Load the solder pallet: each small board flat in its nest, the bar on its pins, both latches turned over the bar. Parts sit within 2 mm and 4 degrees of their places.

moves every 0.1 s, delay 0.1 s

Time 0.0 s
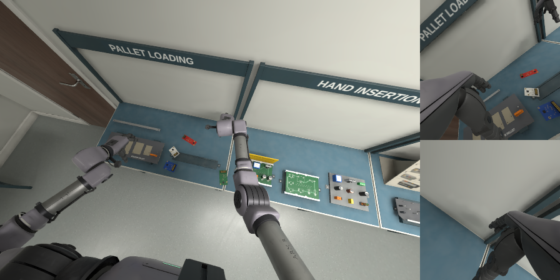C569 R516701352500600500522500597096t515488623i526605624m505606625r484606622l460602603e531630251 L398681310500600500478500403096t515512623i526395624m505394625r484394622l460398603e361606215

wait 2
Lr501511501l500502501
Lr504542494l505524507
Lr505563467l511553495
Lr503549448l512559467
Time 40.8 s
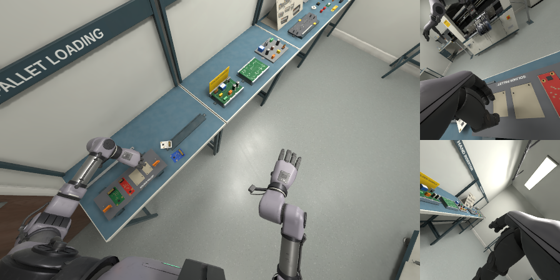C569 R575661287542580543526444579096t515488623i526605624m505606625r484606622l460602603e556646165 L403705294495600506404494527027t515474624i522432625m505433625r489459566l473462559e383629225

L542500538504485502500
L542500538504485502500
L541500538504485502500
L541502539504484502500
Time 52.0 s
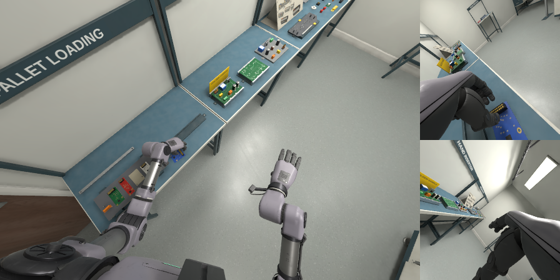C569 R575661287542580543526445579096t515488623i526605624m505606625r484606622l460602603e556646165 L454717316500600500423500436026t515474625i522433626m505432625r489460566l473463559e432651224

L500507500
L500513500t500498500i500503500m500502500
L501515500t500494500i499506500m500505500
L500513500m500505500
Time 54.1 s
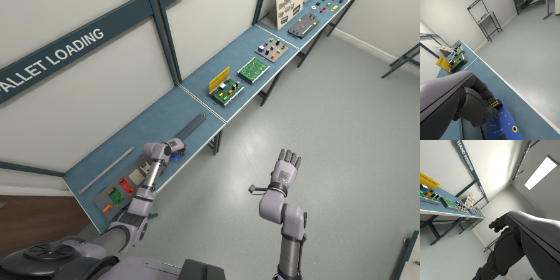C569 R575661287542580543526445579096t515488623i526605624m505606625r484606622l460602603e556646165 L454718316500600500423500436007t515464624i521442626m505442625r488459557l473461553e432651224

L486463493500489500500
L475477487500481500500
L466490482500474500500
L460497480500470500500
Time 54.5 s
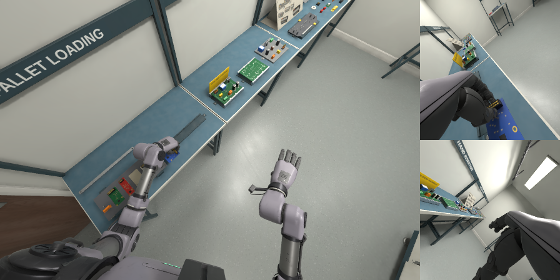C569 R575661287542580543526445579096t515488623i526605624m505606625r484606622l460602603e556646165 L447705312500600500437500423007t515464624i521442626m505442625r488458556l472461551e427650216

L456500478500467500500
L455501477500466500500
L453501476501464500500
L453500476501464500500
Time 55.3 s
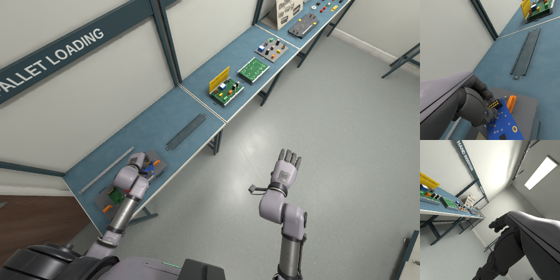C569 R575661287542580543526445579096t515488623i526605624m505606625r484606622l460602603e556646165 L411704292500600500528500404007t515464624i521442626m505442625r488458556l472461551e409640190

L457501478500467501500
L462503480500471501500
L470511485500477501500
L477520489500483501500
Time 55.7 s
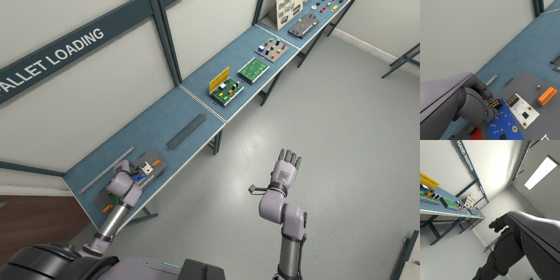C569 R575661287542580543526445579096t515488623i526605624m505606625r484606622l460602603e556646165 L395705283500600501566501425007t515464624i521442626m505442625r488458556l472461551e401635186

L488523494500490500500
L496521498
L499514499
hold
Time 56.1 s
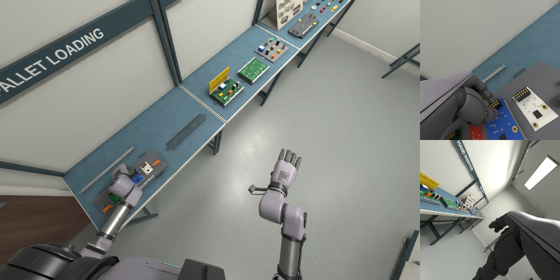C569 R575661287542580543526444579096t515488623i526605624m505606625r484606622l460602603e556646165 L391714281500600501575501433007t515464624i521442626m505442625r488458556l472461551e403637187

L500500500
hold
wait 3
L499501501
L499503501501500500500
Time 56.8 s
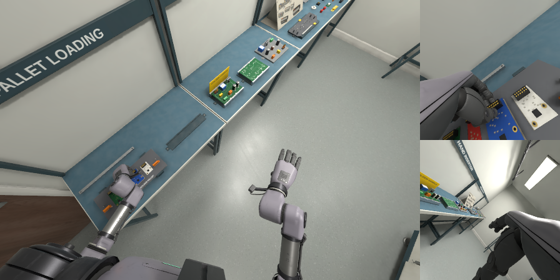C569 R575661287542580543526445579096t515488623i526605624m505606625r484606622l460602603e556646165 L391714281500600501574501433007t515464624i521442626m505442625r488458556l472461551e403637187

L499504501
L500504500501500499500
L500504500
L500505500
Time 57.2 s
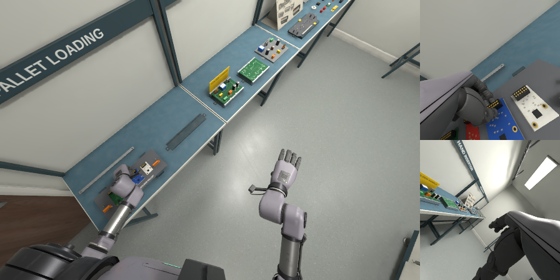C569 R575661287542580543526445579096t515488623i526605624m505606625r484606622l460602603e556646165 L390715282500600502574501433007t515464624i521442626m505442625r488458556l472461551e404637188

L500504500
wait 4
Lt502486495i499509497m500506497
L500501500t499500500i500501500m500501500
Lt500501500i500499500m500499500
L500501499
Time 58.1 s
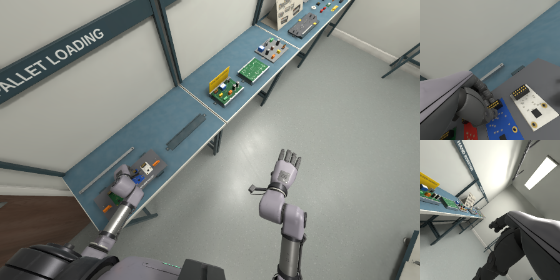C569 R575661287542580543526445579096t515488623i526605624m505606625r484606622l460602603e556646165 L390717282500600502574501433009t515466624i521442626m505441625r488458556l472461551e404637188

L500500499t500500499i500499500m500499500
Lt500501500i500499500m500499500
Lt500504500i501495500m500495500
Lt500508500i501490499m500492500r500501505l500501504
Lt500506500i501492499l501502505
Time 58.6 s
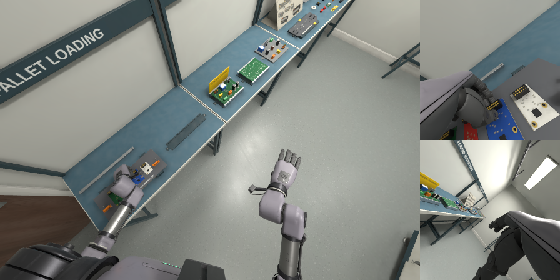C569 R575661287542580543526445579096t515488623i526605624m505606625r484606622l460602603e556646165 L390717281500600502574501433014t515468624i522439626m505439625r488458556l472461551e404637188

Li500497500m500497500r500501505l500502505
L500498500r500501505l500501504
L499488500t500502500i500499500m500498500r500501504l500500503
L494477501r500501503
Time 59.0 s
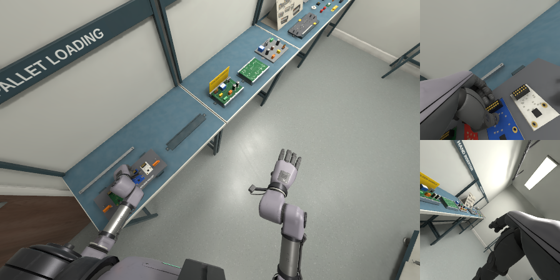C569 R575661287542580543526445579096t515488623i526605624m505606625r484606622l460602603e556646165 L390716281500600502574501433026t514474624i522432625m505432625r489459563l473463557e404637188

L479471504
L463472506r500500501l500500501
L450482508499500501500
L445492509
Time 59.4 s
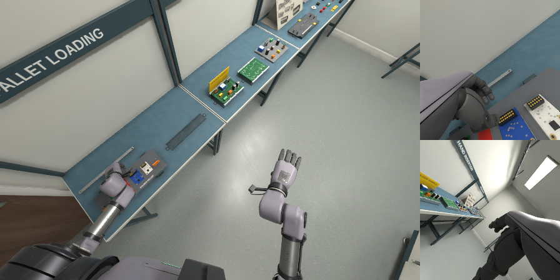C569 R575661287542580543526445579096t515488623i526605624m505606625r484606622l460602603e556646165 L382706282500600502574501433029t514475624i522431625m505430625r489460566l473463559e390629188

L443499509499500500500
L443502508499500500500
L448513508
L459526506499499501500
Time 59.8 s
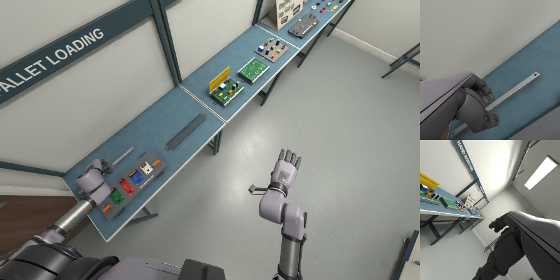C569 R575661287541580543526445579096t515488623i526605624m505606625r484606622l460602603e556646165 L359705285500600501574500433030t514475624i522431625m505430625r489460566l473463560e373615198

L475532504
L491527502
L499517500
L501507499
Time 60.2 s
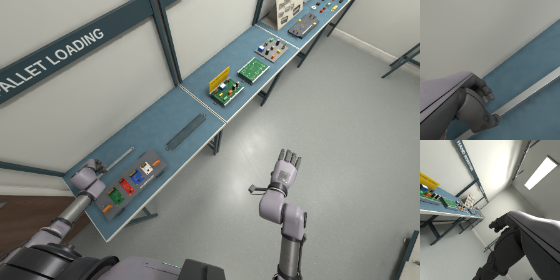C569 R575661287542580543526444579096t515488623i526605624m505606625r484606622l460602603e556646165 L347715287500600500575500434030t514475624i522431625m505430625r489460566l473463560e378623202

hold
hold
hold
hold
L500507501
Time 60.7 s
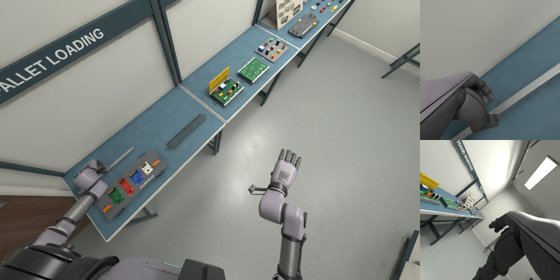C569 R575661287542580543526445579096t515488623i526605624m505606625r484606622l460602603e556646165 L348717287499600500575500434030t514475624i522431625m505430625r489460566l473463560e380624203

L501513501500500499500t501499500i500501500m500502500
L501516501t501495500i500504500m500505500
L500514500
L500509500t500496500i500504500m500505500
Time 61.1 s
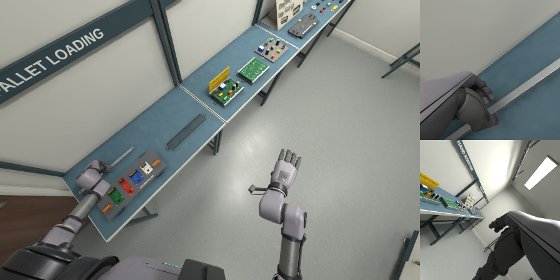C569 R575661287542580543526444579096t515488623i526605624m505606625r484606622l460602603e556646165 L348722287500600500575500434024t515472624i522433625m505434625r489460566l473463560e383628204

L501504500t500497500i500504500m500505500
Lt500497500i500504500m500505500
Lt500497500i500504500m500505500
Lt500496500i500504500m500500499
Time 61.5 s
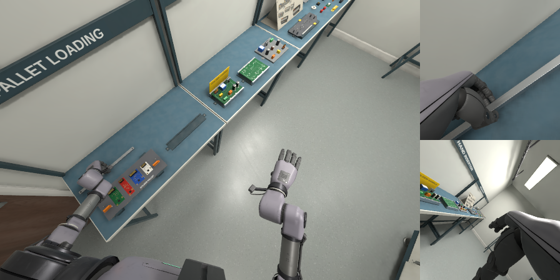C569 R575661287542580543526445579096t515488623i526605624m505606625r484606622l460602603e556646165 L348723287500600500575500434015t515468624i522438625m505439626r489460566l473463560e385630205

Lt500501500i500504500m500499499
Lt500495498i500502499m500504498
Lt501482494i499509497m500511497r500500498l500500498
Lt503470487i499514494m500516493r500500497
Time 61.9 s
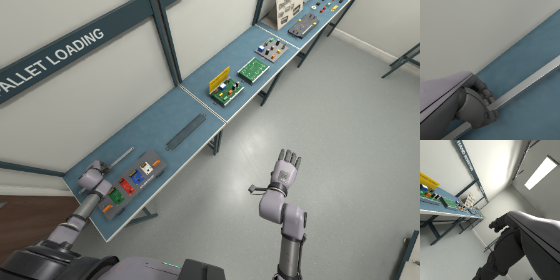C569 R575661287542580543526445579096t515488623i526605624m505606625r484606622l460602603e556646165 L348723287500600500575500434013t515467624i522440625m505440625r489460566l473463560e385630205

Lt504467485i499516493m500517492r500500497l500500497
Lr500500497
Lr500500497l500500498
L500498500t505468485r500500497l500500498
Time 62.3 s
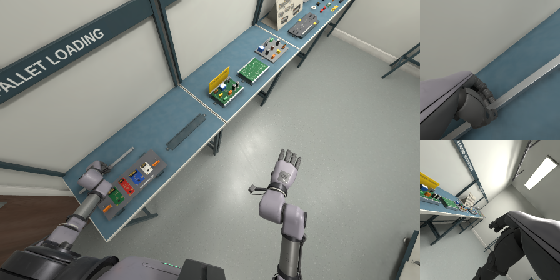C569 R575661287542580543526445579096t515488623i526605624m505606625r484606622l460602603e556646165 L348723287500600500575500434010t515466624i522441625m505441625r489460562l473463556e385630205

L499489500r500500497l500500498
L499477500
L500462499i499516494r500499497l500499498
L506453497
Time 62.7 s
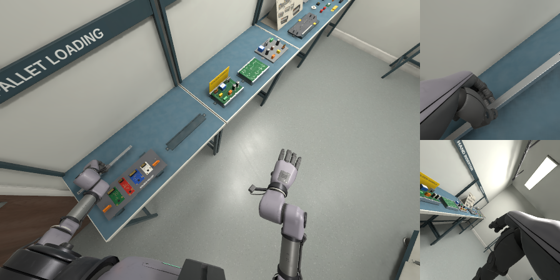C569 R575661287542580543526445579096t515488623i526605624m505606625r484606622l460602603e556646165 L348717287500600500575500434010t515466624i522441625m505441625r489460559l473463554e381626203

L522457491
L538468484r500499499l500499498
L549484478
L552495476
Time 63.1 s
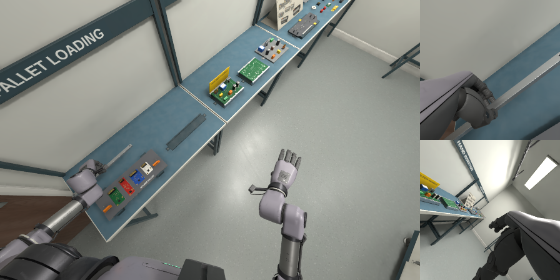C569 R575661287542580543526445579096t515488623i526605624m505606625r484606622l460602603e556646165 L358702283500600500575500434010t515465624i522440625m505441625r488459556l473461552e369610198

L554500476499500499500
L553501476
L547508479
L541516481500500499500
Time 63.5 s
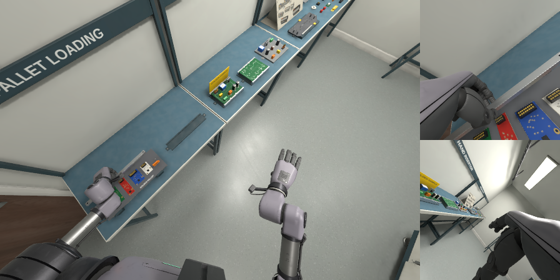C569 R575661287542580543526444579096t515488623i526605624m505606625r484606622l460602603e556646165 L380702273500600499575499434010t515465624i522440625m505441625r488458556l472461551e379617186

L527521489
L512520495
L501513500
hold
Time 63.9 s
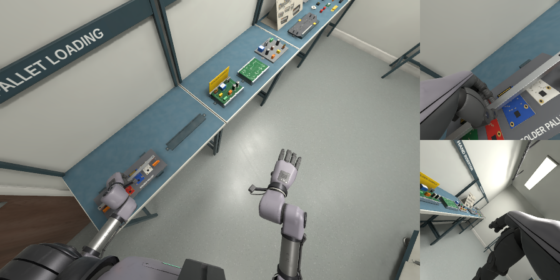C569 R575661287542580543526444579096t515488623i526605624m505606625r484606622l460602603e556646165 L389710270501600499575499434010t515465624i522440625m505441625r488458556l472461551e397628179

hold
hold
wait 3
L501502500500502501500
L501504500
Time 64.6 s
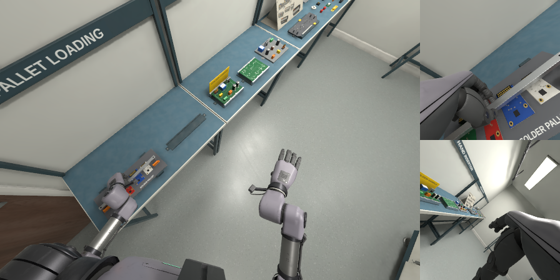C569 R575661287542580543526445579096t515488623i526605624m505606625r484606622l460602603e556646165 L389711270501600499575499434010t515465624i522440625m505441625r488458556l472461551e397629179

L501504500500502501500
L500503500500501501500m500517491r500499500l500499500
L500503499
L500504500
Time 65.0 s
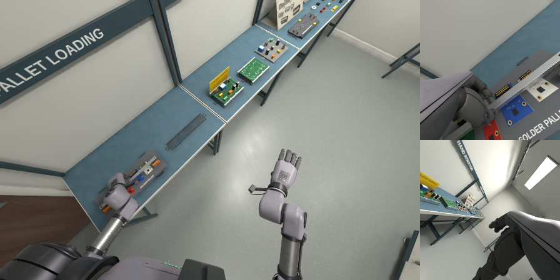C569 R575661287542580543526445579096t515488623i526605624m505606625r484606622l460602603e556646165 L389712270500600499573500432010t515465624i522440625m505441625r488458556l472461551e399630179

L500504500
L500505500
L500506500
L500506500
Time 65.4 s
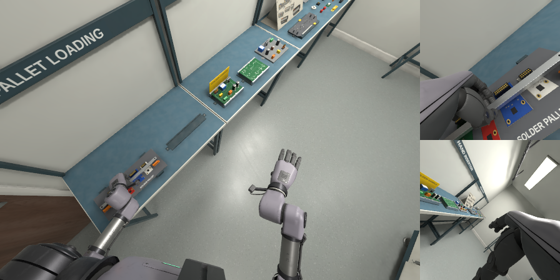C569 R575661287542580543526445579096t515488623i526605624m505606625r484606622l460602603e556646165 L389714269499600499573500432010t515465624i522440625m505441625r488457556l472460551e400631179

hold
L500503500
hold
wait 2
L500498500
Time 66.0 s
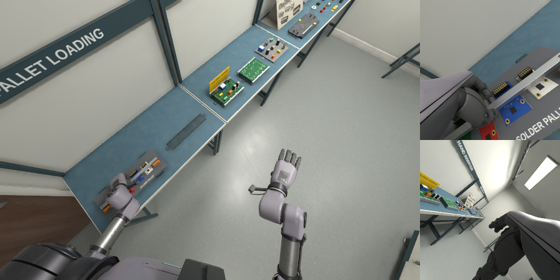C569 R575661287542580543526445579096t515488623i526605624m505606625r484606622l460602603e556646165 L389715270499600500573500432010t515466624i522441625m505441624r488457556l472460551e401632179

L500494500
L500491500
L500490500
L500493500
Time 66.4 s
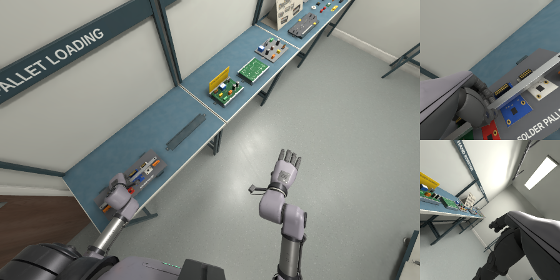C569 R575661287542580543526445579096t515488623i526605624m505606625r484606622l460602603e556646165 L390713269499600499573500432010t515466624i522441625m505441625r488457556l472460551e400631179

hold
hold
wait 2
L499496500
L499493500
